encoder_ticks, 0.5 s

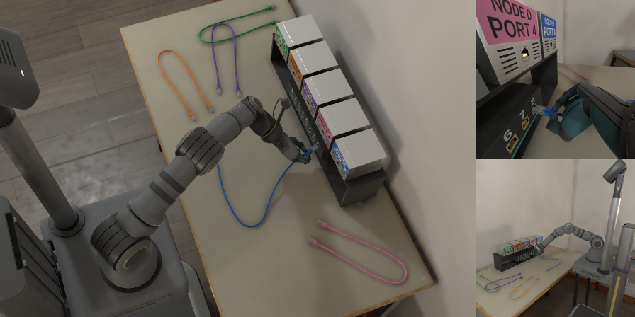R joints -23 61 17 75 99 -70 10, 601 158 851, 72 -4 -70, -7 -100 -2, 0, tips 13 33 91, 16 48 94, 5 38 52. Torso joints 547. Base. Camera 123 -491 2351, 17 42 -89, 94 -35 2
1789,2746,2236,2900,3179,1249,2165,0,13,33,91,16,48,94,5,38,52,547,0,0,2048

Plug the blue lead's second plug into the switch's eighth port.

1793,2815,2275,2718,3284,1136,2007,0,20,61,65,23,20,65,5,38,52,547,0,0,2048
